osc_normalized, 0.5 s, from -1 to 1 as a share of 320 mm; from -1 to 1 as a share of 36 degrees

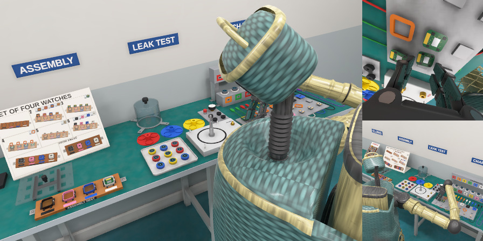R 337 -575 823, 14 32 -94, -93 37 -1, 47. Base. Camera -84 484 1459, 56 -67 -49, -80 -59 -11

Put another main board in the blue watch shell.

[-0.001, 0.001, -0.027, -0.022, -0.006, 0.023, 0.15, 0.000, 0.000, 0.000]
